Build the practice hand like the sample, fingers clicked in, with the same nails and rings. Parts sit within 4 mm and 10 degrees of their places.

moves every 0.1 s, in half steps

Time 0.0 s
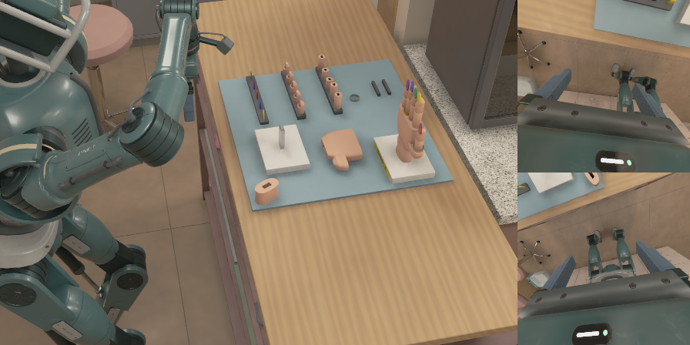C545 R464753557500600499513499401110e457710483 L456785661500600500514500401110e384728684

hold
B502502496
B508508487
B516516476
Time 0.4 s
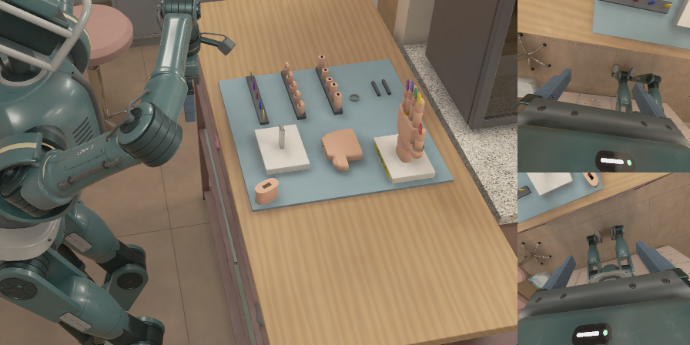C545 R466753557500600500510500401110e457710484 L460785661501600500511500401110e387728685

B524523465
B529527457
B532530452
B532530451
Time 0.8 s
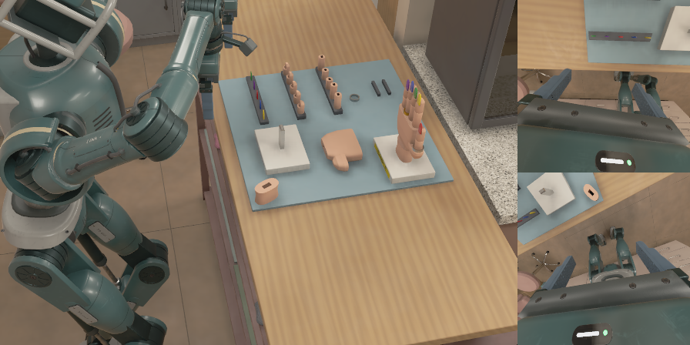C545 R477753558500600499497499400110e459710487 L485785663500600500498500400110e414728695

B530528454
B525524461
B519519470
B512511482
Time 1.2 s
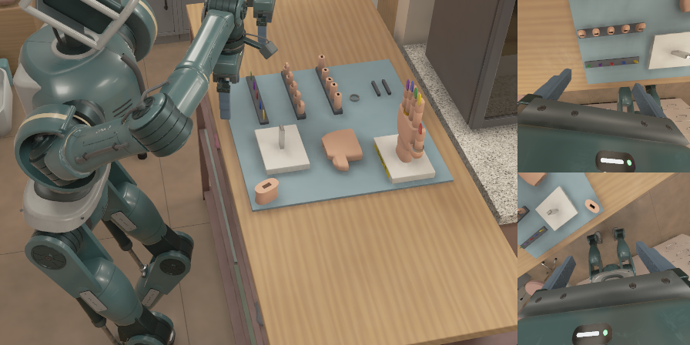C545 R487753558500600499486499401110e460710489 L505785661500600500487499401110e441728702

hold
hold
hold
hold
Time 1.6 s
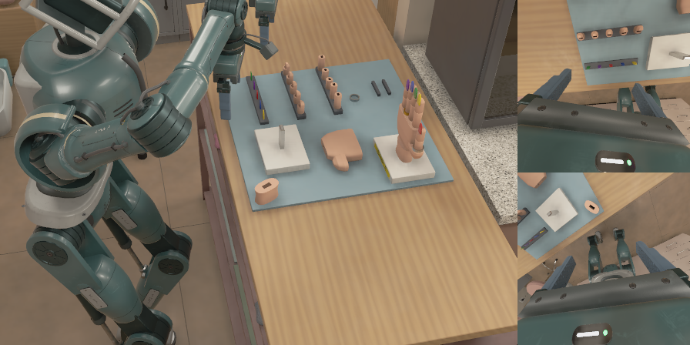C545 R486753558500600499486499401110e460710489 L506785661500600500487500401110e443728702

hold
hold
hold
E504501
E519503
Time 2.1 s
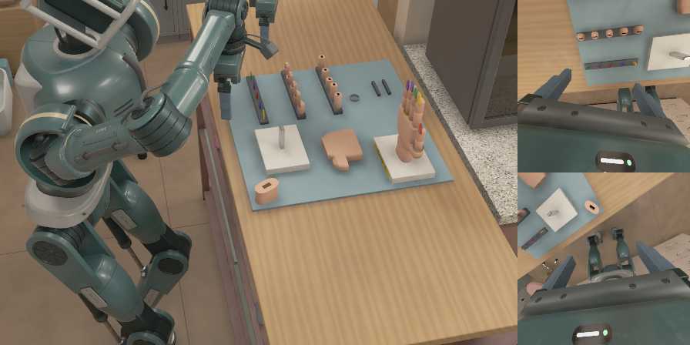C545 R487753558500600499486499401110e460710489 L506785661500600500487500401110e443728702

E537506
E546507
E537506
hold
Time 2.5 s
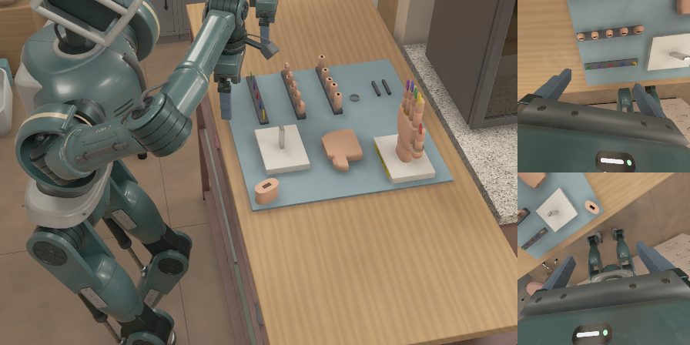C545 R487753558500600499486499401110e460710489 L506785661500600500487500401110e443728702

hold
hold
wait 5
L499500502
L498500506498502499500
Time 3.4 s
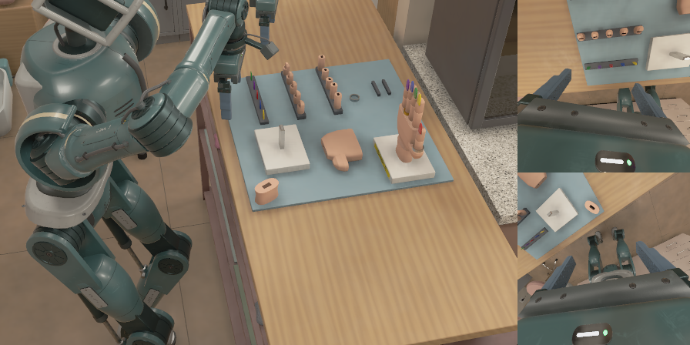C545 R487753558500600499486499401110e460710489 L506785661500600500487500401110e443728702

L494500508498504499500e490504504
L494502510498506499500e487504505
L494502510496506500500e486508507
L491504511494508500500e484512508
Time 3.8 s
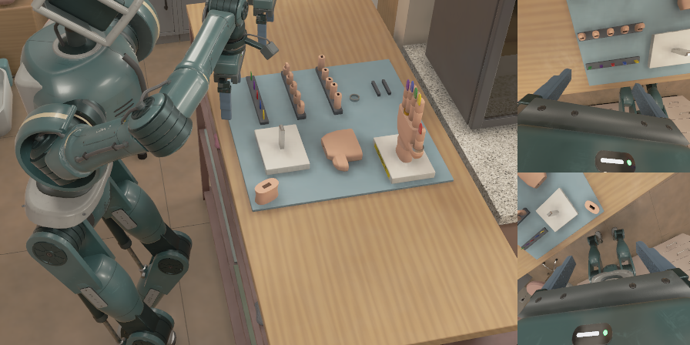C545 R487753558500600499486499401110e460710489 L505785663500600497483497401110e441730704

L491504511494510500500e483516510
L489506511494510500500e482520512
L489508511492512499500e479526513
L489510506492516499500e479528513
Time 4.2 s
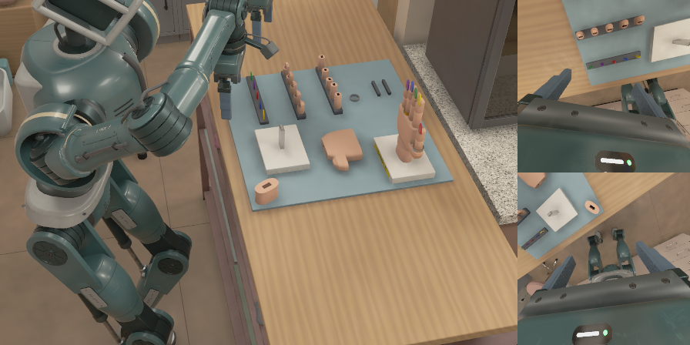C545 R487753558500600499486499401110e460710489 L502787665501600491475492403110e436734706

L490510504490518498500e483528510
L489512500488520497500e485530509
L490514494489524495500e487536510
L492516488489528495500e494540508
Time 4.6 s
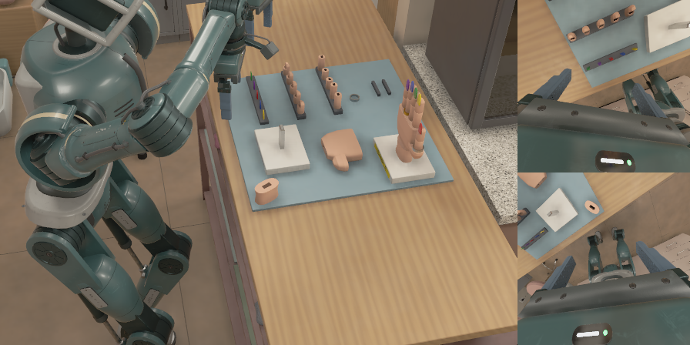C545 R487753558500600499486499401110e460710489 L500789665501599483460485410110e433741708

L494516482486530497500e500540506
L495516474487532495500e505542504
L498514467486536492500e509542504
L499512461486538492500e517538501
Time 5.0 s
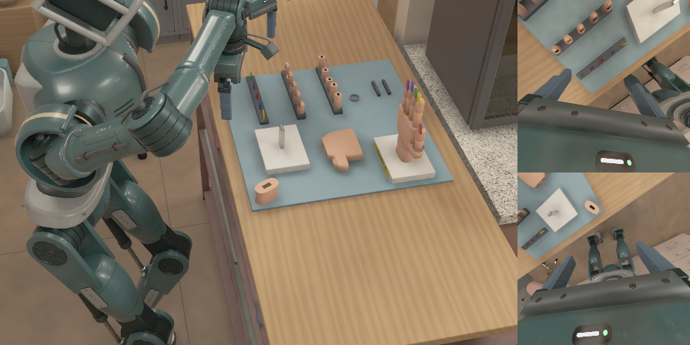C545 R487753558500600499486499401110e460710489 L499792659500596473438479424110e434750709

L500510457488542493500e520540498
Re498498499 L502510453489544491500e528536494
L504506450489546489500e533530494
L505500446491548485500e536524491
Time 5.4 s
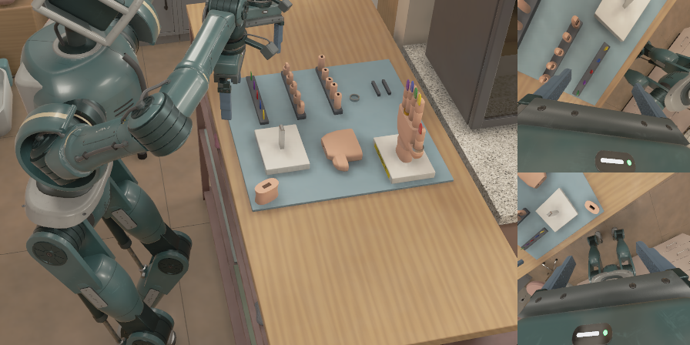C545 R487753558500600499486499401110e460709489 L500794649497594465416479450110e440758708

L504498443493550486500e541516489
L502494442495552485500e548512483
L501492444497552486500e548502483
L502490449500550485500e546494482
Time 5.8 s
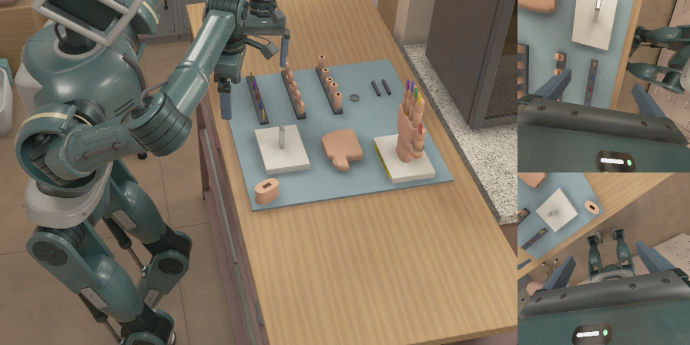C545 R487753558500600499486499401110e460710489 L500793637493593464402488487110e449761705

L500488452502550486500e544492482
L499488456503548486500e545484480
L499488461506548485500e540476482
L498486467508546486500e538476481
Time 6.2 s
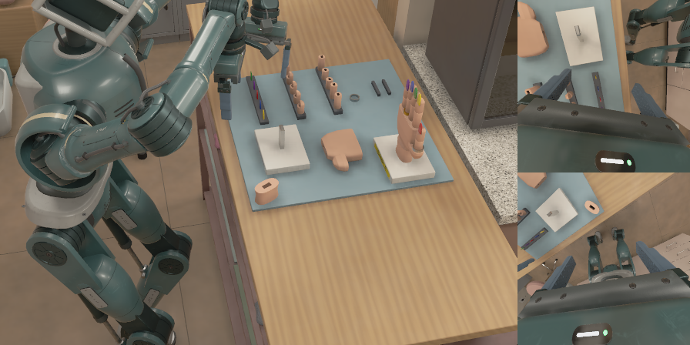C545 R487753558500600499486499401110e460710489 L500791628491595470403498524110e459757701

Re500496500 L499486471510544487500e534472480
L498486478510540487500e527468481
L499486482512536487500e525466480
L499486487511534489500e520464482
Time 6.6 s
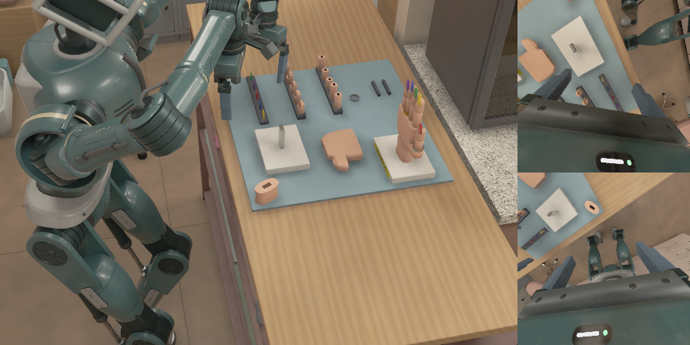C545 R487754558500600499486499401110e460709489 L499788623493598481415504553110e465751696

L500488489513532490500e518462483
L499490493512528492500e512464486
L500490496512524492500e510468487
L501490498511522494500e506470490
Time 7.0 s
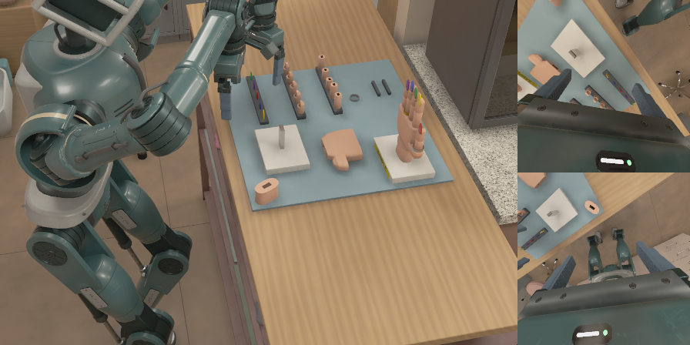C545 R487753558500600499486499401110e460709489 L499785621496600491429504570110e469743693

L500490500510518496500e506474490
L500492500509514495500e504478491
L502494501506512496500e503484493
L501496503505508498500
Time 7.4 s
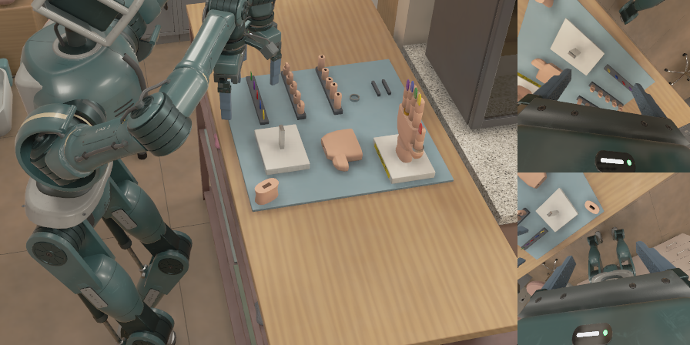C545 R487753558500600499486499401110e460709489 L500784621499600498438501578110e470738691

L501496503503504497500
L500498500503504499500
Le498490499
hold
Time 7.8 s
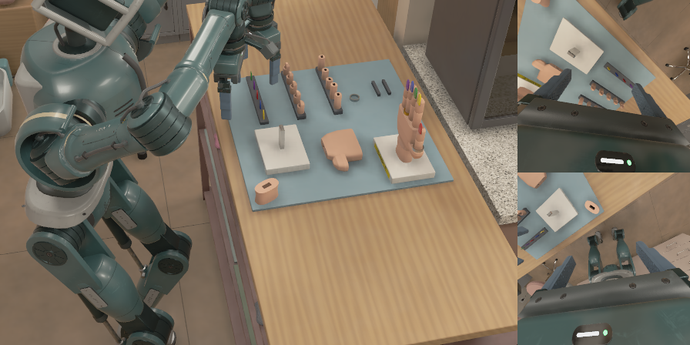C545 R487753558500600499486499401110e460709489 L500783622500600500440500580110e470737690

hold
hold
R500500494 L500502496
R498500484 L501506487
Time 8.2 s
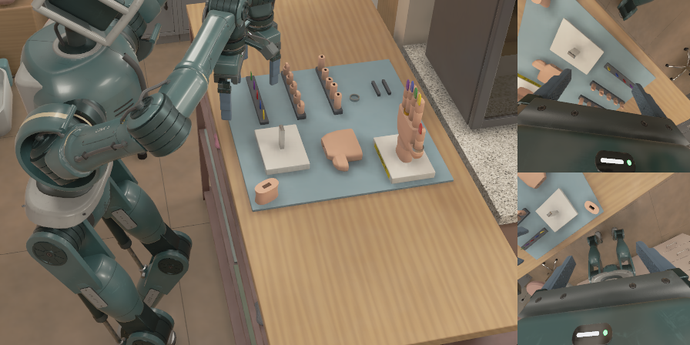C545 R487753557500600499486499401110e460709489 L500783621500600500440500580110e470736690

R494500463 L503516467
R492500440 L506526444500500500460
R491500423 L506536422500500500460
R490500414 L507542410500500500460
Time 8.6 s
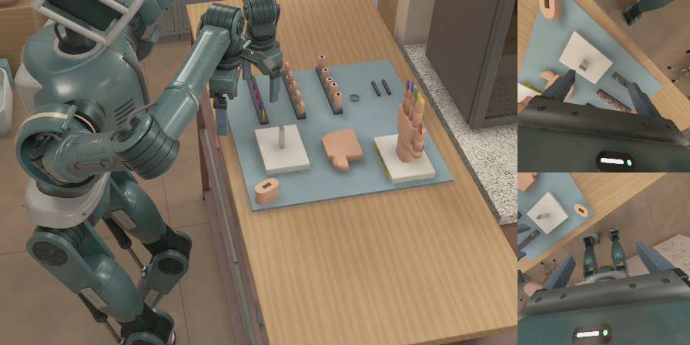C545 R485753544500600500486500401110e456712479 L501790608500600501440499580092e478736682

R489500411e457522432 L507544404498500499460e557498420
R487500410e451524434 L507546404498500499464
R487500410e451528441 L507546404
R489500411e451530445 L507546404
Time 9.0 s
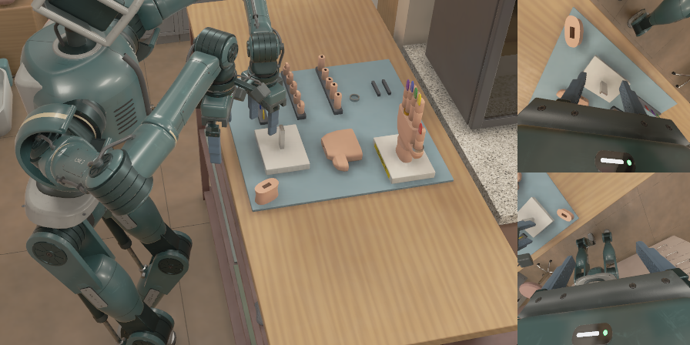C545 R482754524500600500486500401110e445718465 L502800587500600500440500580056e490736664

R490500409e450530449 L507548404
R487500410 L508548408
R487500410 L506544418499502497500
R488500413 L504540432
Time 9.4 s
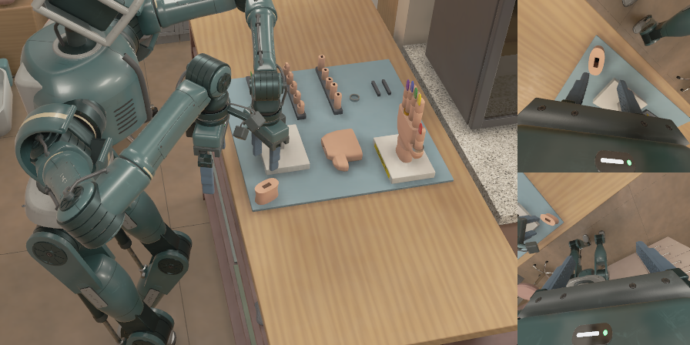C545 R479754505500600500486500401110e434726454 L503809568501600500441500581052e496741644

R490500420 L504534458
R491500432 L504528480
R494498456498500499500 L502522494
R498498478 L500516500
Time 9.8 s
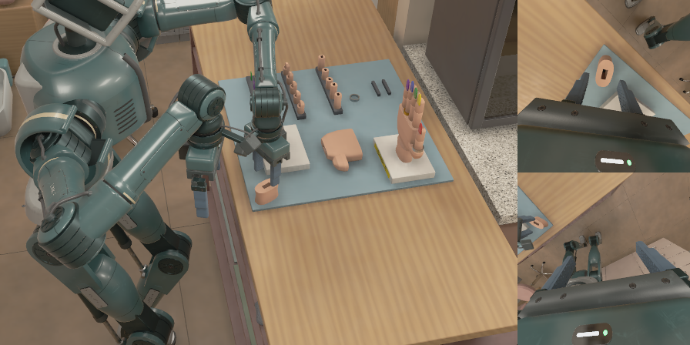C545 R478753492500600500486500401110e427732449 L504815564501600500441501581052e498745638

L499508502500500500500
L500502500
R500502500
hold
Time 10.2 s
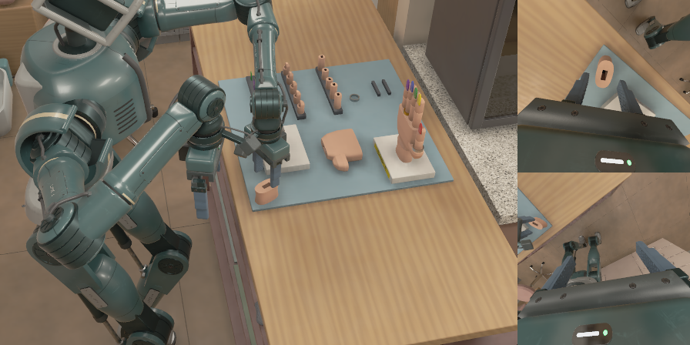C545 R478754492500600499486499401110e427732449 L504816564501600500441501581052e498746637

hold
hold
L500504500
L501512503500498500500
L501526503
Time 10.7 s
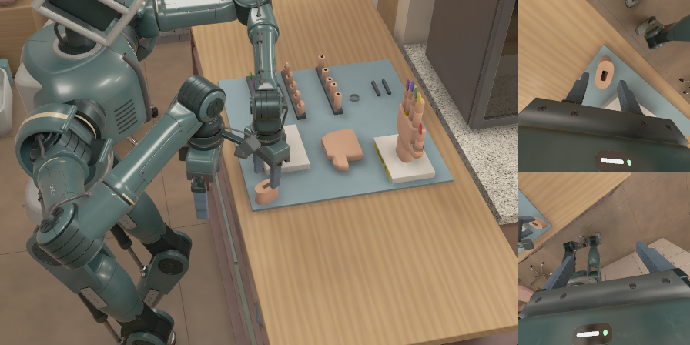C545 R478754492500600499486499401110e427732449 L504818564501600500440501580052e498746638

L501538503e502512496
L499544502
L500540500
L500528500
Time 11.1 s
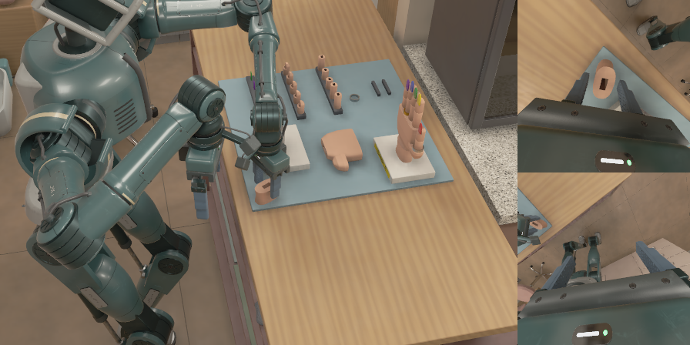C545 R478754492500600499486499401110e427732449 L504826564500600500440500580052e498750637

L500516500
hold
hold
L500500500500498500460
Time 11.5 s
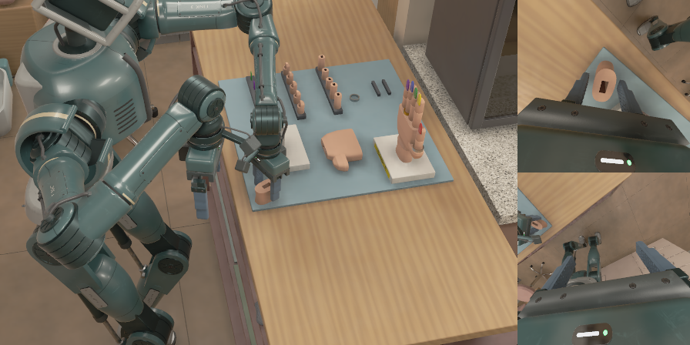C545 R478754492500600499486499401110e427732449 L504828564501600500440501580052e498751636

L500500500502498501460
L500500500502500501460
hold
hold
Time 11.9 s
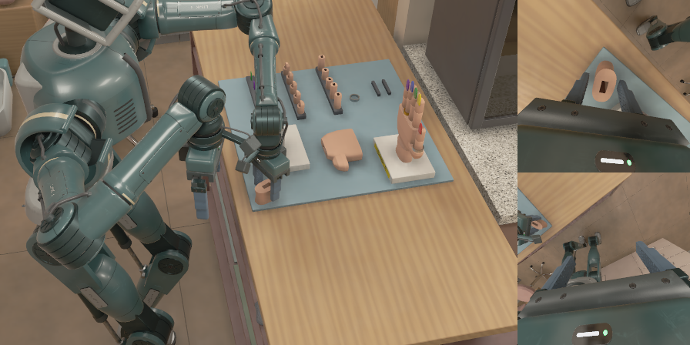C545 R478754492500600499486499401110e427732449 L504828564500600501440500580047e498751636

hold
L500500500498500499460
L500500500498500499466
L500498500500500500500
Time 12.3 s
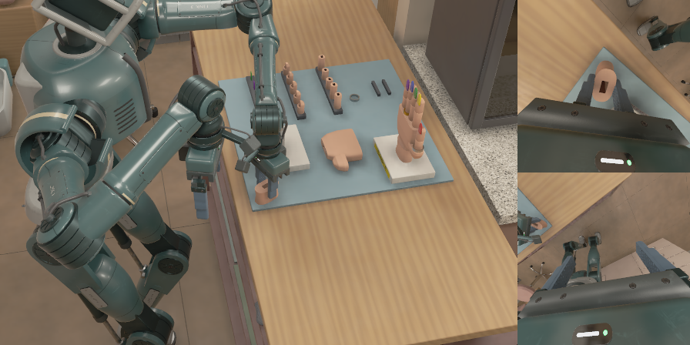C545 R478754492500600499486499401110e427732449 L504827564501600500440501580032e498751636

L500494500
L500484500
L501460503500496500500
L502436505500490500500
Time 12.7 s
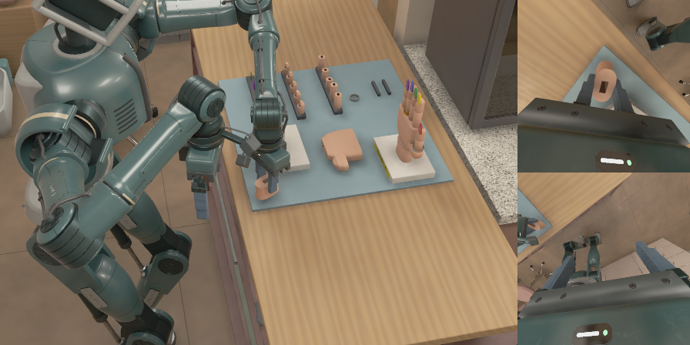C545 R478754492500600499486499401110e427732449 L504821565501600500438500578032e498749637

L503422514500480500500e493454521
L505418524500468500500e490450528
L508424534500462500500e488456534
Re496494500 L509432541500462500500e486464540
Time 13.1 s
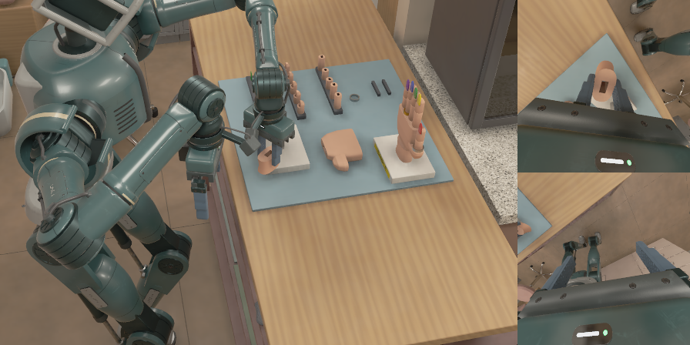C545 R478754492500600499486499401110e427732449 L506805570501600500421501561032e496740643

R500498500 L510440543499462502500e484466543
L511446546499462502500e484474543
L512452548502462501500e483476541
L512458550502462501500
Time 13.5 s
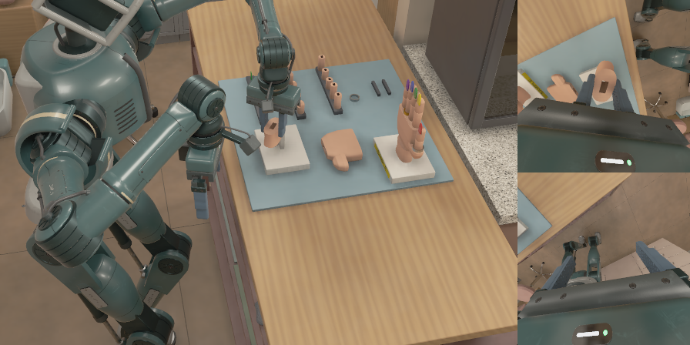C545 R478753492500600499486499401110e426731449 L508793580501600500407500536032e493733653

L512462555500462500500
L513466557500462500500
L515478563500460500500
L517492563502460501500
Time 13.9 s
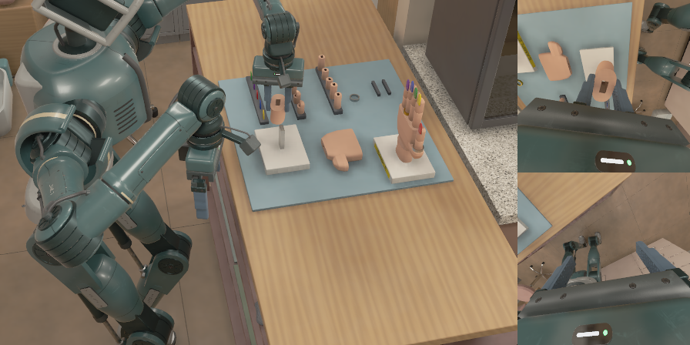C545 R478753492500600499486499401110e426731449 L511788593501600500400501507032e488731664

L516520561502462501500e480506544
L514546555500464500500e483516541
L508562538501470498500e493524527
L503568519500480500500e502526512
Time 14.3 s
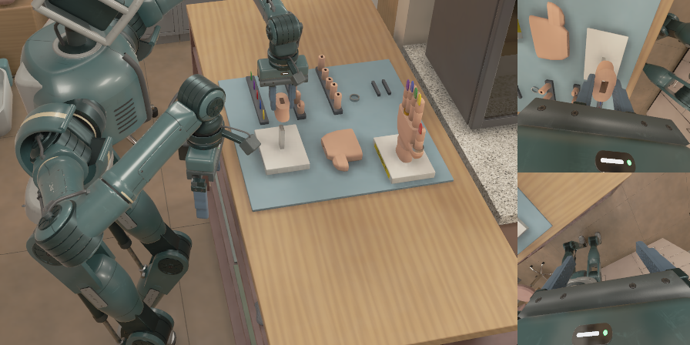C545 R478753492500600499486499401110e426731449 L513798603501600500401501483032e485734672

L500550504500490500500
L499528502
hold
L500502500
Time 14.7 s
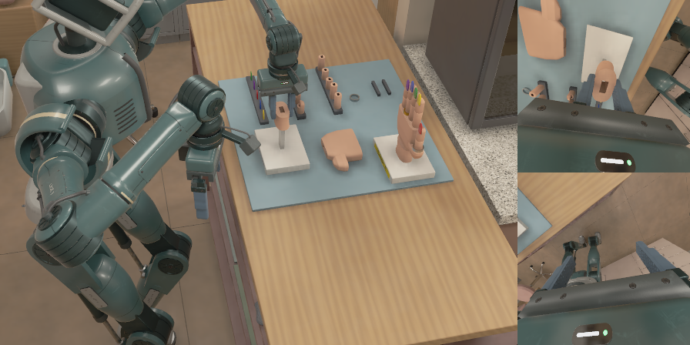C545 R478753492500600499486499401110e426731449 L513803603501600500402501480032e485737673

hold
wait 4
L501504498
L503508499
L503514499
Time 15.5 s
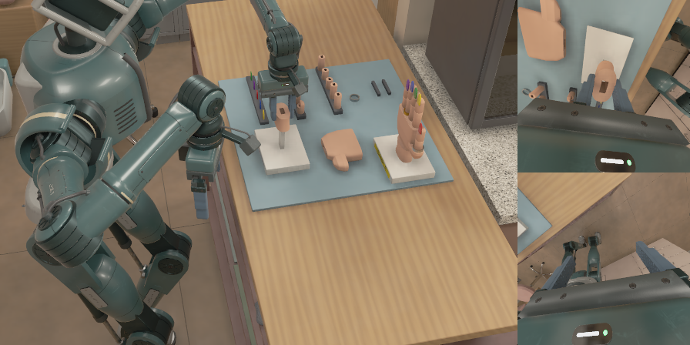C545 R478753492500600499486499401110e426731449 L514804603501600500402501480032e485738672

L500516500
L500518500
L500522500
L500534500
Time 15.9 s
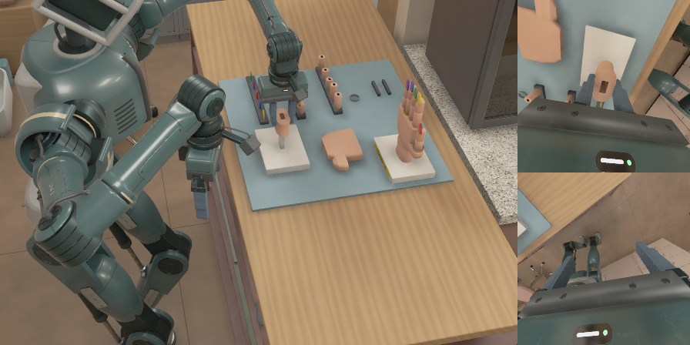C545 R478753492500600499486499401110e426731449 L514809603500600500402501480032e486740672

L500546500
L500554500
L499556502
L499544502e504512495
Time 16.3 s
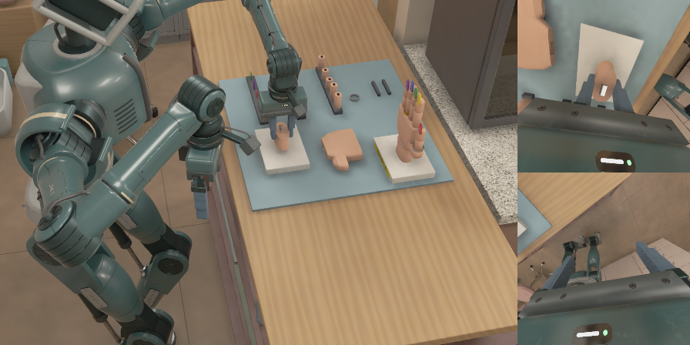C545 R478753492500600499486499401110e426731449 L514820603500600500402500480032e488745671

L499528502502500501500e505508493
L499512502e504506495
Le501498498
hold
